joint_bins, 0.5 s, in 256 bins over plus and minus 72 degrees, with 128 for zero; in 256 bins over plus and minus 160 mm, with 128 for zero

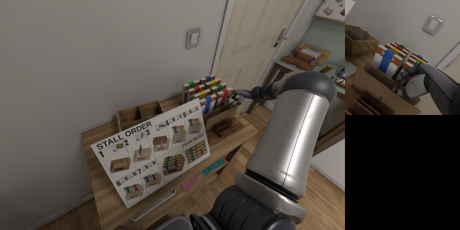R joints 140 52 -42 66 56 -65 -89, 420 -530 157, 12 40 -91, 99 2 14, 14, tips 13 26 105, 20 53 105, 5 52 105, -8 34 55. Torso joints 818. Base. Head -29 49. Camera 119 -41 648, 58 -31 -75, -48 -88 0

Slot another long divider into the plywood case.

118 135 138 124 127 132 124 17 128 132 128 128 124 128 128 125 128 128 128 128 128 128 128 128 128 128
